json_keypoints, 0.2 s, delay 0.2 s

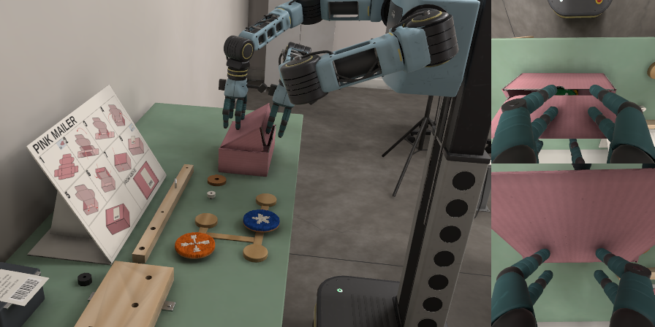R 534 -94 882, 4 -1 -100, 2 100 -1, 64, tips 18 -40 131, 19 40 131, -19 40 131, -19 -40 131. L 402 -50 886, 21 0 -98, 2 100 0, 45, tips 19 31 131, 19 -31 131, -19 -31 131, -19 31 131. Base. Camera 326 1334 1432, 11 -89 -44, -99 -13 3
{"right": {"points": [529.4, -92.9, 1001.5, 532.9, -135.6, 881.8, 534.8, -51.8, 881.3], "thumb": [18.4, -40.3, 131.1], "index": [18.6, 39.7, 130.9], "middle": [-18.6, 40.3, 131.1], "ring": [-18.6, -39.7, 131.2]}, "left": {"points": [376.9, -49.8, 1002.9, 402.4, -17.2, 885.6, 401.1, -82.6, 885.4], "thumb": [18.9, 31.0, 131.4], "index": [18.6, -30.6, 130.8], "middle": [-18.6, -31.1, 130.9], "ring": [-18.6, 31.0, 130.9]}, "base": [0.0, 0.0, 0.000]}

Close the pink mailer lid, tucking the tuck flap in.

{"right": {"points": [521.1, -92.3, 991.0, 524.4, -135.1, 871.4, 526.2, -51.3, 870.8], "thumb": [18.7, -39.6, 131.1], "index": [18.6, 40.6, 130.3], "middle": [-18.6, 40.3, 131.2], "ring": [-18.6, -39.5, 131.2]}, "left": {"points": [368.3, -49.2, 975.6, 394.0, -16.6, 858.2, 392.4, -82.9, 858.2], "index": [18.6, -31.2, 130.5], "middle": [-18.6, -31.1, 130.8], "ring": [-18.6, 31.5, 131.1]}, "base": [0.0, -0.2, 0.000]}
